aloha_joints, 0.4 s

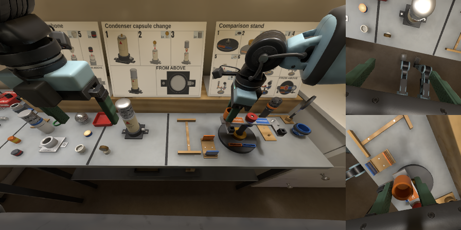R joints 153 39 -119 107 -70 76 166, 499 -198 157, 1 0 -100, 96 -29 1, 45. L joints 151 50 -90 124 -62 97 -104, 383 200 262, 0 0 -100, 0 -100 0, 110. Torso joints 327. Base. Head 1 49. Camera 217 2 465, 66 1 -75, 2 -100 0
[2.643, 0.872, -1.570, 2.166, -1.078, 1.701, -1.815, 1.00, 2.678, 0.688, -2.075, 1.872, -1.217, 1.319, 2.903, 0.41, 0.327, 0.000, 0.000, 0.000, 0.019, 0.851]

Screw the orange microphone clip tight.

[2.643, 0.871, -1.570, 2.165, -1.078, 1.701, -1.815, 1.00, 2.663, 0.694, -2.058, 1.875, -1.228, 1.327, 2.781, 0.43, 0.327, 0.000, 0.000, 0.000, 0.021, 0.850]
